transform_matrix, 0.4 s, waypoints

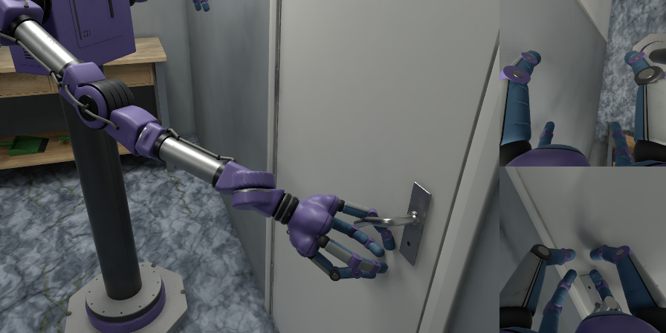R 973 -393 902, 93 0 -37, 36 27 89, 46, tips 0 -32 179, 32 1 179, 0 33 179, -32 0 179. L 348 370 1277, 34 13 -93, -11 -98 -17, 195, tips 0 110 179, 110 0 179, 0 -110 179, -110 0 179. Camera 945 -1037 1423, -29 83 -47, 94 33 -1
right matrix: -0.104 0.357 0.928 0.973 0.962 0.274 0.003 -0.393 -0.254 0.893 -0.372 0.902; gripper: 0.046; thumb: 0.000 -0.032 0.179; index: 0.032 0.001 0.179; middle: 0.000 0.033 0.179; ring: -0.032 0.000 0.179
left matrix: 0.933 -0.111 0.342 0.348 -0.163 -0.978 0.127 0.370 0.320 -0.174 -0.931 1.277; gripper: 0.195; thumb: 0.000 0.110 0.179; index: 0.110 0.000 0.179; middle: 0.000 -0.110 0.179; ring: -0.110 0.000 0.179

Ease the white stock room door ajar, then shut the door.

right matrix: -0.115 0.356 0.927 0.980 0.967 0.254 0.022 -0.384 -0.228 0.899 -0.373 0.915; gripper: 0.043; index: 0.034 0.002 0.180; middle: -0.005 0.031 0.179
left matrix: 0.933 -0.111 0.341 0.348 -0.162 -0.979 0.127 0.370 0.320 -0.174 -0.931 1.277
